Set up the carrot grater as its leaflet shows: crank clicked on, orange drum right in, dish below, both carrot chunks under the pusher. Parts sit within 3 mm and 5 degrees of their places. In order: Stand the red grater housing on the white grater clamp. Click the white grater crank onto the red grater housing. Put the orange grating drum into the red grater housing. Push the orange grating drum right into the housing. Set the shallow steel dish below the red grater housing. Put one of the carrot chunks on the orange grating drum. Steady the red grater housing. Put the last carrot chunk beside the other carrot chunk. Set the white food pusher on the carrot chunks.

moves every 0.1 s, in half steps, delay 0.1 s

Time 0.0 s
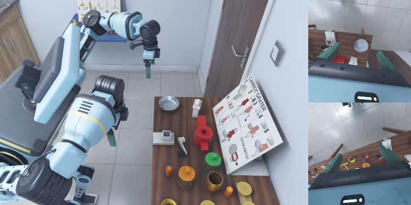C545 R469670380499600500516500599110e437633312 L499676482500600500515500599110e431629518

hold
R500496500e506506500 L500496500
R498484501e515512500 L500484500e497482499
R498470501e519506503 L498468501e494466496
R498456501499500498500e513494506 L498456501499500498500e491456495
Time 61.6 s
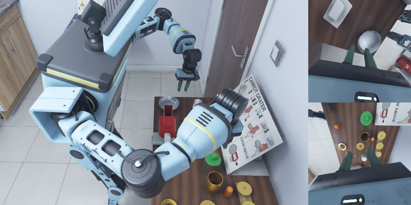C545 R558669363500600500598500517045e497631317 L542717489483598496403483482029e515643557

L499508503
hold
hold
hold
L496528500
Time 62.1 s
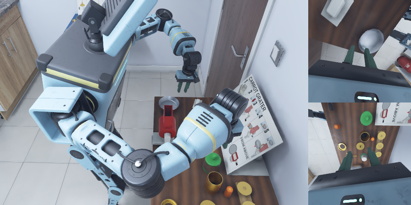C545 R557669363500600500598500517045e497631317 L542718489483599497403483482029e515643557

L493554499501498502500
L491566499
L491564499e509518490
L490560497
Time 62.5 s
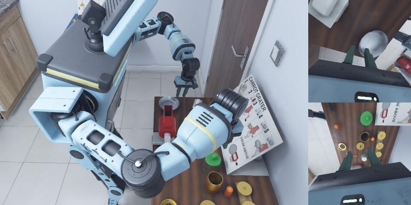C545 R558669363500600500598500517045e497631317 L540731489482598497403482481029e516648555

L492554497
L493548499
L494538500
L496522500
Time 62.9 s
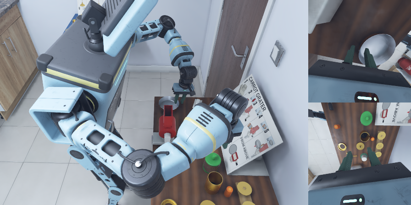C545 R558669363500600500598500517045e497631317 L538741489482598497403482481029e518652553

hold
L500500500
L500498500502500499471
hold
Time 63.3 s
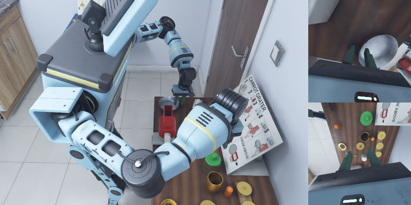C545 R557669363500600500598500517045e497631317 L538742489483598498403483481022e518653553

L500500500
hold
L500496500
L499466496
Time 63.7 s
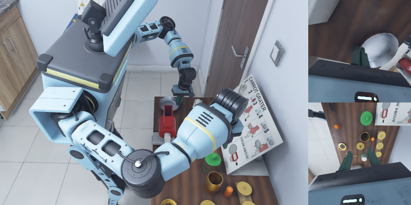C545 R557669363500600500598500517045e497631317 L538742489483598498403483481003e518653553

L496436484
L485442452498498501500
L473468422498492501500e536492460
L475502415500482500500
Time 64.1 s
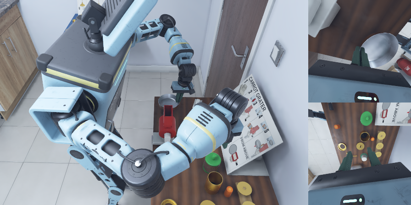C545 R557669363500600500598500517045e497631317 L534731479483599497404483479003e521649550

L484524422500470500500
L486522432499466503500
L488510438498470501500
L491516450498480501500
